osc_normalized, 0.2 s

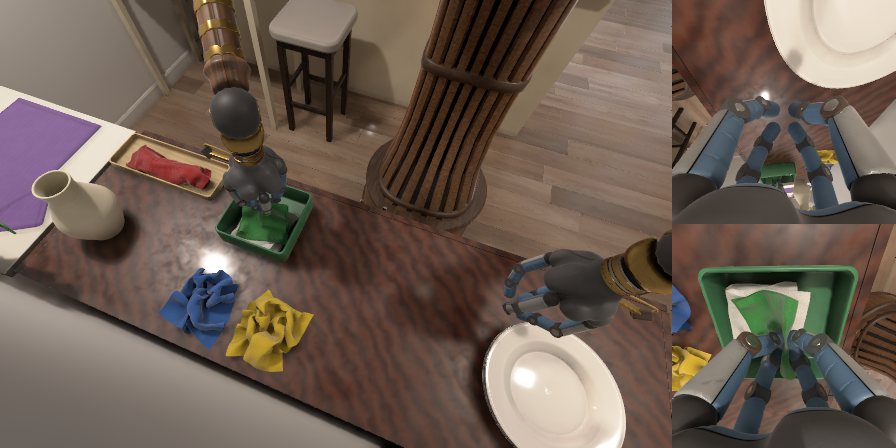R 718 -406 80, 2 0 -100, -69 72 -1, 5, tips 0 -11 181, 13 3 182, 2 13 182, -11 -1 183. L 756 187 117, 10 -30 -95, 73 67 -14, 24, tips 0 22 179, 22 0 179, 0 -22 179, -22 0 179. Base. Camera 1036 -112 745, -44 -15 -88, -35 93 2

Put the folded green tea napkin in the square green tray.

[-0.037, 0.001, -0.057, -0.008, 0.035, 0.001, 1.00, 0.000, 0.000, 0.000, 0.000, 0.000, 0.000, 0.000, 0.000, 0.000, 0.000, 0.000, 0.000, 0.000, 0.000, 0.000, 0.000, 0.000, 0.000, 0.75, 0.000, 0.000, 0.000, 0.000, 0.000, 0.000, 0.000, 0.000, 0.000, 0.000, 0.000, 0.000, 0.000, 0.000, 0.000]
